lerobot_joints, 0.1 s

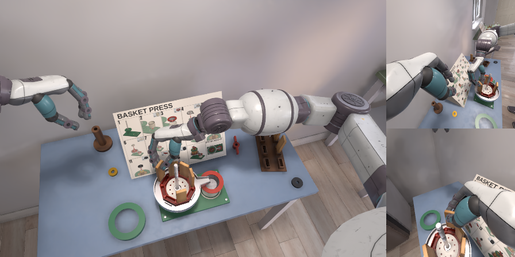R joints 97 36 -75 114 72 -50 54, 625 129 244, -31 48 -82, 83 55 1, 5, tips 22 45 153, 30 70 154, 6 70 154. L joints 127 58 -84 81 131 -80 -28, 737 293 463, -26 -24 -94, -50 86 -8, 16, tips 22 -40 153, 30 -76 155, 6 -76 154. Torso joints 442. Base. Camera 248 231 1018, 48 -28 -83, -48 -88 3
{"right_j1.pos": 96.9, "right_j2.pos": 36.3, "right_j3.pos": -74.9, "right_j4.pos": 114.0, "right_j5.pos": 72.2, "right_j6.pos": -50.0, "right_j7.pos": 53.9, "right_grip.pos": 4, "right_thumb_x.pos": 21.6, "right_thumb_y.pos": 45.1, "right_thumb_z.pos": 152.6, "right_index_x.pos": 29.9, "right_index_y.pos": 70.2, "right_index_z.pos": 153.9, "right_middle_x.pos": 6.1, "right_middle_y.pos": 70.4, "right_middle_z.pos": 154.3, "left_j1.pos": 126.7, "left_j2.pos": 57.9, "left_j3.pos": -83.5, "left_j4.pos": 81.4, "left_j5.pos": 131.1, "left_j6.pos": -79.6, "left_j7.pos": -27.6, "left_grip.pos": 14, "left_thumb_x.pos": 21.7, "left_thumb_y.pos": -39.8, "left_thumb_z.pos": 153.3, "left_index_x.pos": 30.2, "left_index_y.pos": -76.4, "left_index_z.pos": 154.5, "left_middle_x.pos": 6.2, "left_middle_y.pos": -76.4, "left_middle_z.pos": 154.3, "t1.pos": 441.6, "forward.pos": 0.0, "left.pos": 0.0, "turn_left.pos": 0.0}

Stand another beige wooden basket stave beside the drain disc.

{"right_j1.pos": 96.8, "right_j2.pos": 36.5, "right_j3.pos": -74.8, "right_j4.pos": 114.4, "right_j5.pos": 72.2, "right_j6.pos": -50.1, "right_j7.pos": 54.0, "right_grip.pos": 0, "right_thumb_x.pos": 23.2, "right_thumb_y.pos": 59.6, "right_thumb_z.pos": 148.0, "right_index_x.pos": 29.5, "right_index_y.pos": 60.5, "right_index_z.pos": 150.1, "right_middle_x.pos": 6.1, "right_middle_y.pos": 63.4, "right_middle_z.pos": 151.3, "left_j1.pos": 126.7, "left_j2.pos": 57.9, "left_j3.pos": -83.5, "left_j4.pos": 81.5, "left_j5.pos": 131.1, "left_j6.pos": -79.5, "left_j7.pos": -27.6, "left_grip.pos": 14, "left_thumb_x.pos": 21.8, "left_thumb_y.pos": -39.6, "left_thumb_z.pos": 153.4, "left_index_x.pos": 30.2, "left_index_y.pos": -77.2, "left_index_z.pos": 154.6, "left_middle_x.pos": 6.3, "left_middle_y.pos": -76.8, "left_middle_z.pos": 154.3, "t1.pos": 441.6, "forward.pos": -0.1, "left.pos": 0.0, "turn_left.pos": 0.0}
